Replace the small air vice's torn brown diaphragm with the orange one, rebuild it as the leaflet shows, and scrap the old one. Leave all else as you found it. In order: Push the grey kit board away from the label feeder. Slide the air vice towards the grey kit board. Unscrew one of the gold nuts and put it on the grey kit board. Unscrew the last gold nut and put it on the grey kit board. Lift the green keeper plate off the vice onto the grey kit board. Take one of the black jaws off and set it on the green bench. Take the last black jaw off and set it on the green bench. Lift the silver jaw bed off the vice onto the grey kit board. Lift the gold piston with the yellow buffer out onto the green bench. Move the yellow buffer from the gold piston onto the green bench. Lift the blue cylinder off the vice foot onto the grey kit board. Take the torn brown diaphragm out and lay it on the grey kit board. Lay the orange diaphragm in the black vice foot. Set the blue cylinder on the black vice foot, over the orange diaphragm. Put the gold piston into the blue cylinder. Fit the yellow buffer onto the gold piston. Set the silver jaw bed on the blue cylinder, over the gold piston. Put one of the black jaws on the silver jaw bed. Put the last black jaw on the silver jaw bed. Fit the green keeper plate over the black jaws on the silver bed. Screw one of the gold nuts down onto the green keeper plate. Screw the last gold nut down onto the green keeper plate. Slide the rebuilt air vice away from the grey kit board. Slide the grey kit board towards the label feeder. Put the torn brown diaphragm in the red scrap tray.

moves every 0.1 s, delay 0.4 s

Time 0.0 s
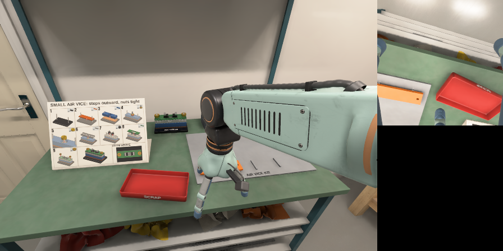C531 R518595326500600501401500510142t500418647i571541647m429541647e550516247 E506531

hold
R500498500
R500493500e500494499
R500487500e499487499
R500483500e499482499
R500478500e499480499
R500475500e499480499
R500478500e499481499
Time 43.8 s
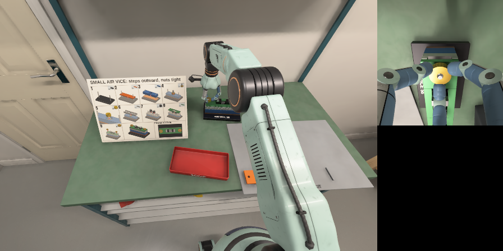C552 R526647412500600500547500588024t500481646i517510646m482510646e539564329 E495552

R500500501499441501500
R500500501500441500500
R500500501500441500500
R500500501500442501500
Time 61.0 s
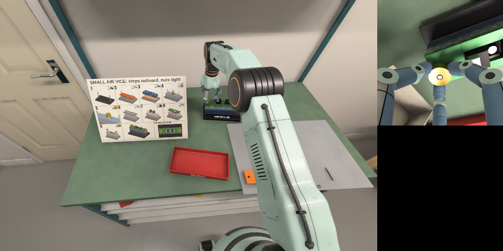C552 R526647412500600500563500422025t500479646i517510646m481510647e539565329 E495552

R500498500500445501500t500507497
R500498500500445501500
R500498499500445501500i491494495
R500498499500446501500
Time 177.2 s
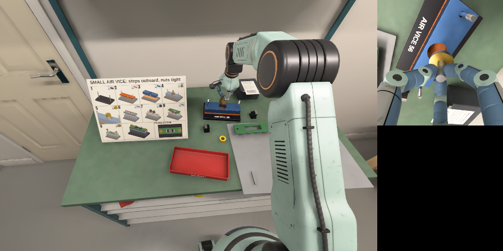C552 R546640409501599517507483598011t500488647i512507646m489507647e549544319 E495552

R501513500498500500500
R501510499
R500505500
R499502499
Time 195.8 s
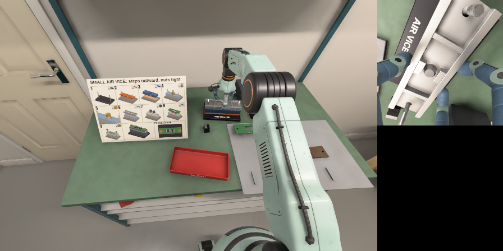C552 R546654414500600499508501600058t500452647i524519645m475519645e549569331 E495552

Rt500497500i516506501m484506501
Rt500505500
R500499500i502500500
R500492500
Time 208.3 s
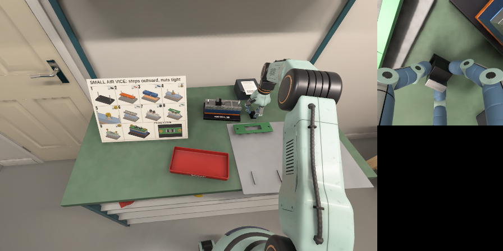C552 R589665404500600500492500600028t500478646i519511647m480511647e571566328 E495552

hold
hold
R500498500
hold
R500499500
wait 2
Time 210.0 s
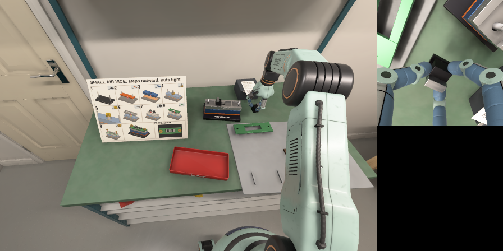C552 R587650405499600501493499600027t500479646i518510646m480510646e569557325 E495552

R456496506505505504500
R458502505504505505500
R468505504503504504500
R479505503502503503500
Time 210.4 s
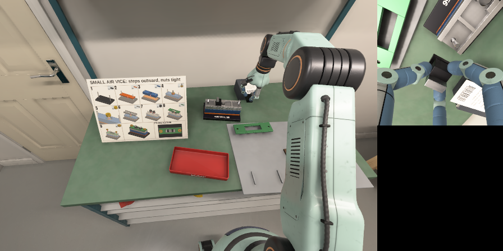C552 R573636407495600506499493600026t500479646i518509646m481510646e563548321 E495552

R490502501
R497500500501500500500
hold
hold
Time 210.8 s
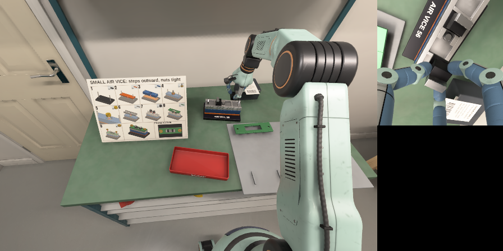C552 R556636409490599513506488599026t500479646i518510646m481510646e557545319 E495552

R501507500498500502500
R501515501497500503500
R501519502496500502500
R501517501497500502500
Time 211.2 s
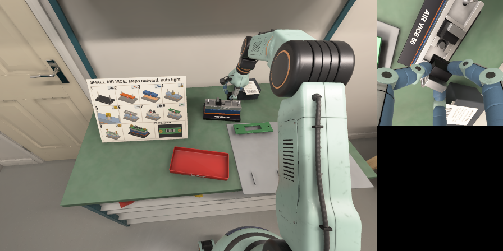C552 R553637409490598515508486599026t500479646i518510646m481510646e556545319 E495552

R500513500
R500507500
R500503499
R501500498i489496495m509496496
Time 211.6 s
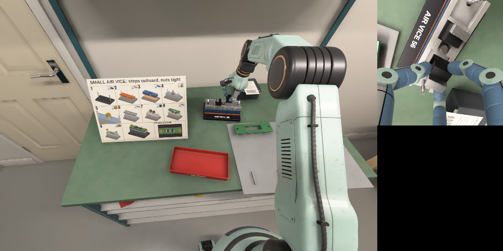C552 R553642410487599510508490599026t500479646i518510646m481510646e556550322 E495552

R501499498
R501500499499500500500
R501501500498500499500
R500502500497500497500
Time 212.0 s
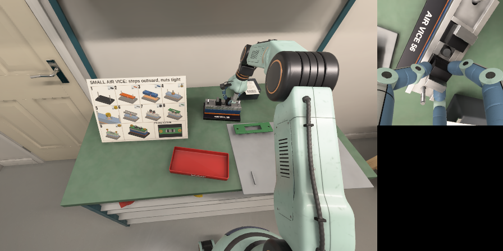C552 R553646410486599509508492599026t500479646i518510646m481510646e557552324 E495552

R498503501496500496500
R498504502495500496500
R498504503494500495500
R498503502494501495500
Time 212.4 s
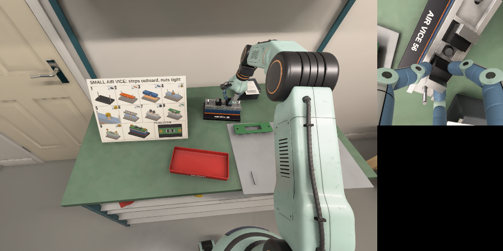C552 R553646409486599508508493599026t500480646i518510646m480510646e557553324 E495552

R498502501
R500500501499500499500
hold
hold
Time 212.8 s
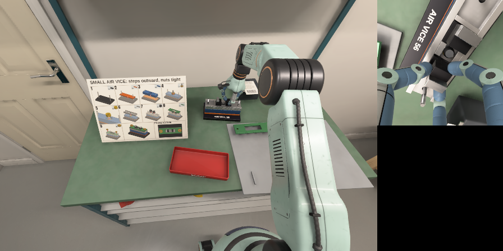C552 R553648410493600501508500600026t500480646i518510646m480510646e555559327 E495552

R500500500t500504498i492497496m508497497
Rt500501499i497499499m503499499
Rt500499500i501501500m499501500
Rt500497500i503502500m497502500
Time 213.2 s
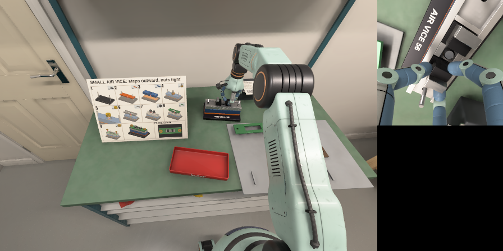C552 R553649410495600497508503600026t500480646i518510646m480510646e554562329 E495552

Rt500495500i504502500m496503500
Ri503502500
Rt500497500i503502500m499501500
Rt500498500m499501500
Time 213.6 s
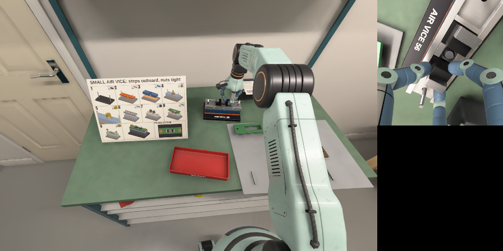C552 R553649410495600498508503600028t500479646i519511646m480511646e554562329 E495552

R500498500t500498500i502501500
R500491500t500498501m499501501
R500482500
R502474497
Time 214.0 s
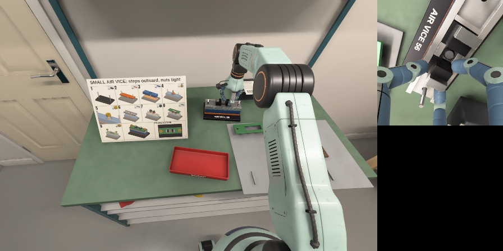C552 R553649410495600498508503600037t500474646i523513646m476513646e554562329 E495552

R507470493500499500500t500494500i506504500m495503500
R517475483501497499500t500482500i516509500m485509500
R527486472501495499500t500473500i523514500m477514500
R532496467500494499500
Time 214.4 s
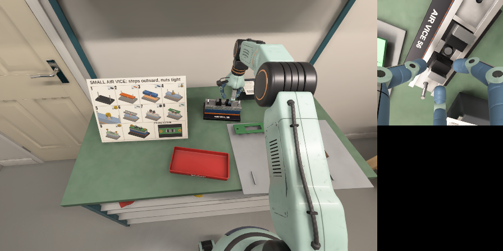C552 R553643410495600498508503600041t500472647i524514646m475514647e554560328 E495552

R533506466500494498500
R532514466501494498500
R530520468500494498500
R526527473500495498500
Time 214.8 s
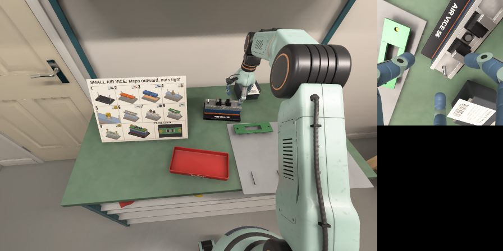C552 R562634401496600499503501600082t500450647i542524647m458524647e557547321 E495552

R521531479500497499500
R513527487500498499500
R506521494
R501512498
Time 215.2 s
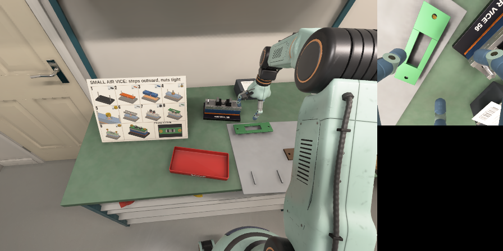C552 R576642387499600500494500600096t500444647i548528646m452528647e563538313 E495552

hold
hold
hold
R500505500
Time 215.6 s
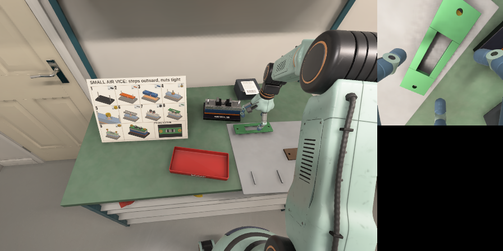C552 R581653382500600500491500600097t500443647i548528646m452528647e566539313 E495552

R500511500
R500518500
R500521501t500507500i495496500m505497500
R500519501t500513500i489493500m510494500
R500514500m510494500
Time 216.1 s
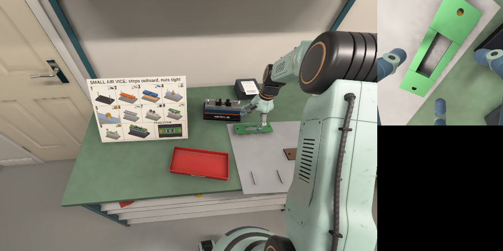C552 R581654382500600500491500600097t500443647i548528646m451528647e566540314 E495552

R500507500500499500500t500511500i489494500m510494500
R500502500t500498500m510494500
Ri502500500m510493500
Rt500502500i500499500m503496500
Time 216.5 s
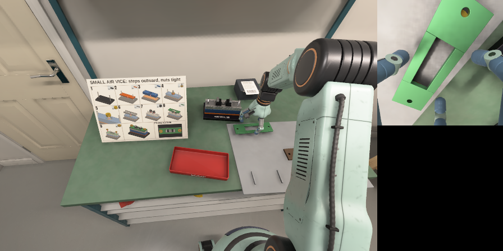C552 R581662382500600500491500600085t500450647i544525646m456526647e566544317 E495552

Rt500509499i495496499m502498499
R500500500500501500500t500514498i488492497m506495497
Rt500515497i486491496m510492496
Ri490491497m510491496
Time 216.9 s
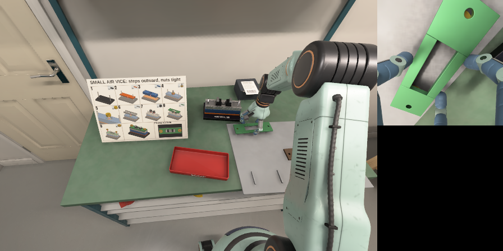C552 R581664382500600500490500600071t500451647i536522647m466521647e567545318 E495552

R500499500i494491498m508490497
R500495500i496491499m506490498
R500490500
R498477502i496490499m505489498
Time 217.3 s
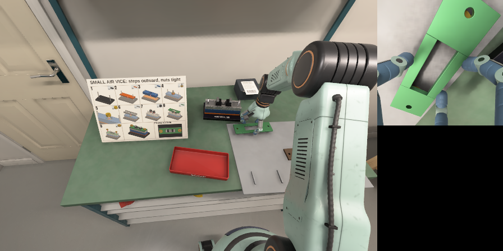C552 R581664382500600500491500600065t500454647i531521645m469521646e567545318 E495552

R495465505501500500500
R488458510502502500500
R480458517503503500500i496490498m504489498
R472467524504504500500
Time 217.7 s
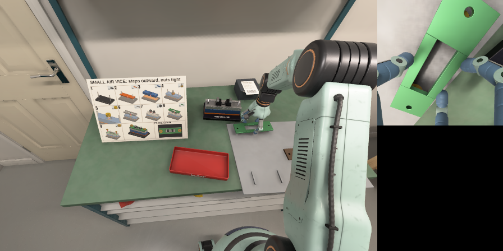C552 R581662382500600500491500600063t500454647i530521646m471521646e566544317 E495552

R466477530505504500500
R463486533506505500500i497491498m503489498
R462493533506505500500
R462499533506505500500
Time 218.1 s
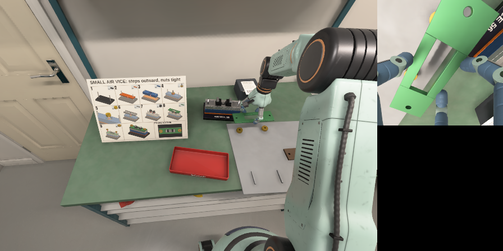C552 R575645387500600503494497600063t500453647i530520646m470520646e563537312 E495552

R464503532506505500500i492493497m508493497
R472504525505504500500
R481504517504502501500
R490502508
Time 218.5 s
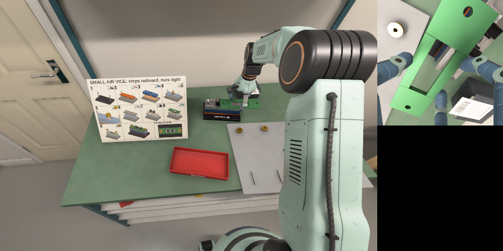C552 R559638401501599511501489599063t500453646i530519646m470519646e555539315 E495552

hold
R500499499501500500500
Ri495492498m505491498
hold
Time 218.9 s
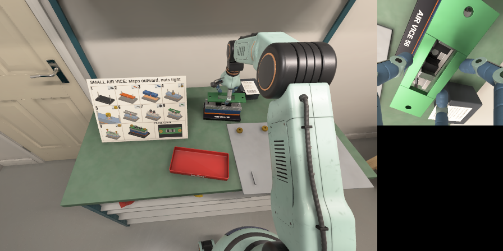C552 R547639412502598518507482598062t500453646i528520645m472520645e549546320 E495552

hold
Ri494493498m506493498
R500500500
hold
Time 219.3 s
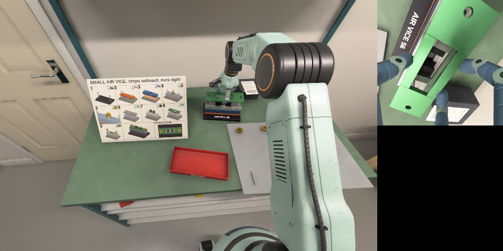C552 R546639412501598519507481598062t500453646i528520645m472520645e549546320 E495552

R501500500
hold
R500500500
hold
R500502500499500500500
R500505500498501501500
R499507500498501501500
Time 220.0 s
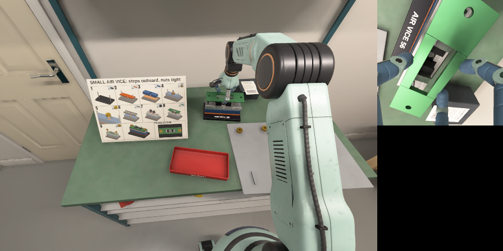C552 R546640413501598519507481598061t500453646i528520645m472520645e549546320 E495552

R500506499
R500504500499500500500
R500502502
R500501504497500500500
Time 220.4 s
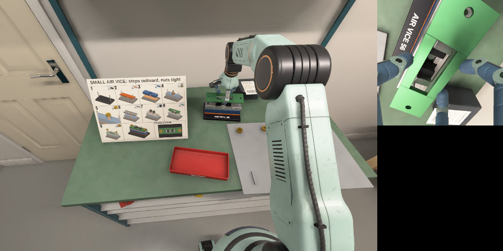C552 R546641413501598517508483598061t500453646i528520645m472520645e549548321 E495552

R500501503494500500500
R501502502493500501500
R501502501493500501500
R500503501494500500500
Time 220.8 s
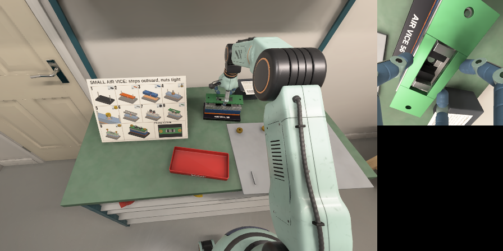C552 R546643413501599516508484598061t500453646i528521645m472520645e549550322 E495552

R499504501494500500500
R500504501495500501500
hold
hold
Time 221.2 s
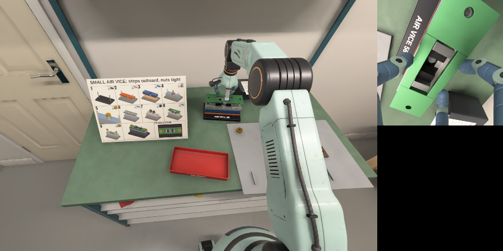C552 R546644414500600505508495600061t500454646i528521645m472521645e549557326 E495552

hold
R499505500
R500511500500500499500
R500513500
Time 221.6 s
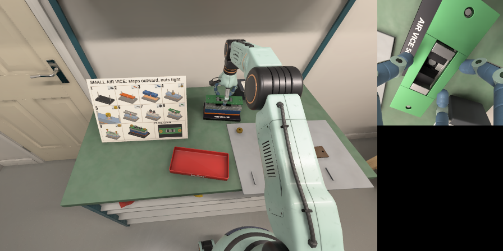C552 R546646414499600500508500600061t500454646i528521645m472521645e549564329 E495552

R500512500t500510499i496494499m504494499
R500508500t500504500i499498500m501498500
Rt500499500i501501500m499501500
Rt500497500i503502500m497501500
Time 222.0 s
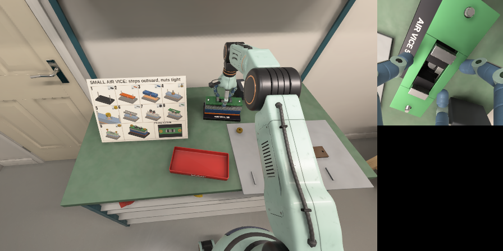C552 R546649414500600500508500600061t500454646i528521645m472521645e549565330 E495552

Rt500495500i505502500m495502500
Rt500485500i521508501m480508501
Rt500490500i518507501m480507501
Rt500497500i513504501m486505501
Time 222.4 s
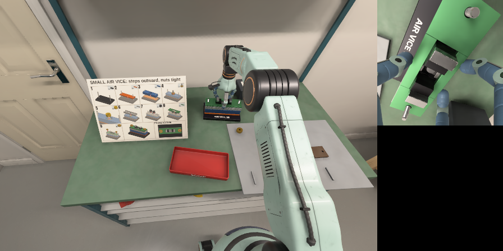C552 R546651414500600500508500600064t500452647i528522645m471522645e549567330 E495552

R500500500t500503500i505501500m495501500
R500499500t500509500i495495500m506496500
R500492499t500514500i490493500m510494500
R501482498500499500500i490494500m510494500
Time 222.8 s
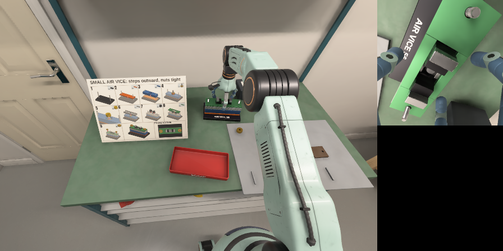C552 R546652414500600500508500600096t500440647i546528647m454528647e549567330 E495552

R503470495500494500500t500511500i490494500m510494500
R505464490499488500500t500511500i490494500m510494500
R510469479499477500500t500512500i489494500m510494500
R515481469500466501500t500512500i489494500m510493500
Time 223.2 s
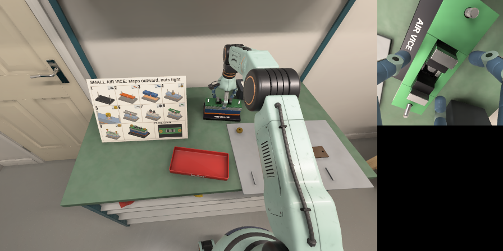C552 R546649413500600500508500600080t500452647i541524647m458525647e549566330 E495552

R518496463500459501500t500503499i496498499m504497499
R520510461500456500500t500507498i491495497m509495497
R520520461499456500500t500502499i498499499m502499499
R518525463499458500500t500506499i494496499m506497499
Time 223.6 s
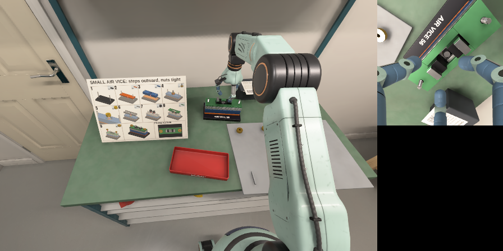C552 R549636407500600500480500598053t500466647i529517647m470518647e551554325 E495552

R517527466499461500500t500500501i501501501m500500501
R515526470500466500500t500502500i498498500m503498500
R511522477500474500500t500498501i502501501m498501501
R507514485500483500500t500499501i502501501
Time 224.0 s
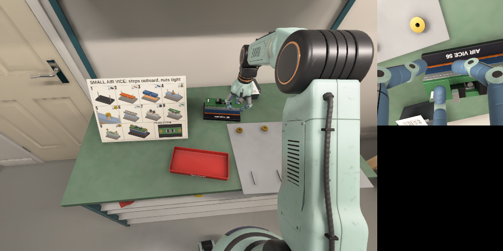C552 R558642390500600500425500566038t500472645i522513645m476514645e554539315 E495552

R504507492500491500500m498501501
R501502498
hold
hold
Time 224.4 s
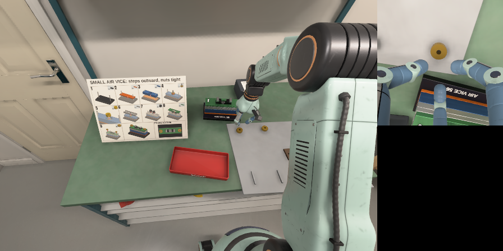C552 R564652378500600500403500525036t500473646i522512646m478513646e557535311 E495552

R500505500
R500511499
R501517499
R501521499
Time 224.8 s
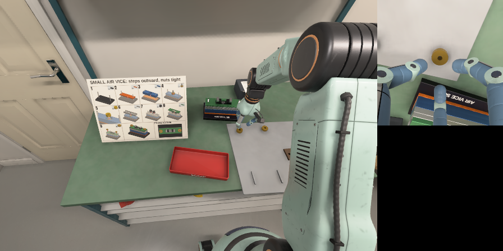C552 R564653377500600500402500521039t500472647i523513646m476514646e558535311 E495552

R500523499
R500521500t500506500i496498500m504498500
R500513500
Rt500506500i496498500m504498500
